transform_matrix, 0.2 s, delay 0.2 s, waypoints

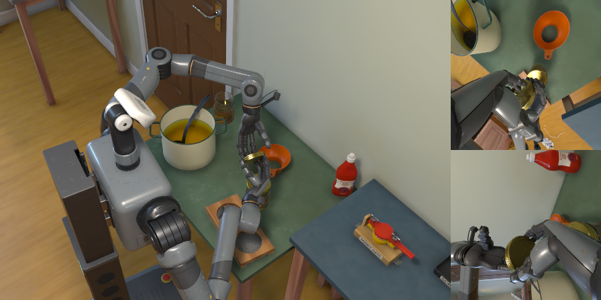R 486 18 242, 7 89 45, 91 12 -39, 82, tips 18 -1 125, 28 97 125, 6 98 124, -17 92 121. L 512 19 283, -11 -86 -50, 22 -51 83, 96, tips 17 13 122, 29 -106 124, 6 -107 124, -18 -107 121. Base. Camera -177 -966 1644, 32 57 -75, 88 -48 1
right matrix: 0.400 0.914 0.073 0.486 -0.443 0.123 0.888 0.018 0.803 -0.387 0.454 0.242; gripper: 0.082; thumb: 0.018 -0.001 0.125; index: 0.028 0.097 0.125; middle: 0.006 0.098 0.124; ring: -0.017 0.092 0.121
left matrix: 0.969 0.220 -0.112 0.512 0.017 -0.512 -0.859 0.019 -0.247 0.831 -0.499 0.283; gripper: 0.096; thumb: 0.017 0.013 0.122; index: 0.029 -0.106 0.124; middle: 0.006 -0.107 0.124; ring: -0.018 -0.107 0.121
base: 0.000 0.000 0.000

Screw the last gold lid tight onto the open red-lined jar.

right matrix: 0.394 0.916 0.080 0.486 -0.446 0.115 0.888 0.018 0.803 -0.386 0.454 0.242; gripper: 0.067; thumb: 0.022 0.043 0.121; index: 0.026 0.070 0.125; middle: 0.006 0.082 0.124; ring: -0.017 0.093 0.121
left matrix: 0.968 0.224 -0.113 0.514 0.019 -0.515 -0.857 0.018 -0.250 0.827 -0.503 0.285; index: 0.029 -0.105 0.124
